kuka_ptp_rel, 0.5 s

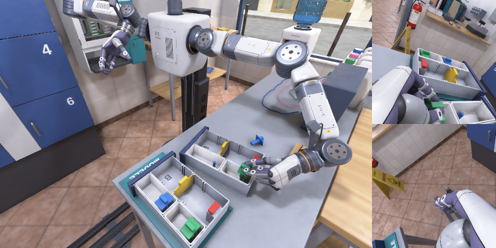R joints 113 23 -87 133 -114 90 3, 433 44 1171, 39 73 -56, 67 -64 -36, 96, tips 15 -12 123, 21 106 124, 4 106 125, -13 107 122, -28 104 102. L joints 28 93 -70 55 13 78 133, 384 615 977, 13 -88 -45, -99 -13 -1, 0, tips 16 -36 124, 16 -59 125, 7 -45 63, -10 -43 56, -22 -42 51. Torso joints 703. Base. Camera 767 709 1424, -58 -52 -62, -67 75 -1

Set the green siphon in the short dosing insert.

R: PTP_REL {A1 0.01, A2 0.04, A3 0.02, A4 0.05, A5 0.01, A6 0.01, A7 0.02}
L: PTP_REL {A1 -1.12, A2 -2.47, A3 -0.98, A4 -1.88, A5 1.08, A6 -0.67, A7 -2.47}
L: GRIP(0.0)
L: SET_thumb({thumb_x -1.3, thumb_y 0.5, thumb_z 0.1})
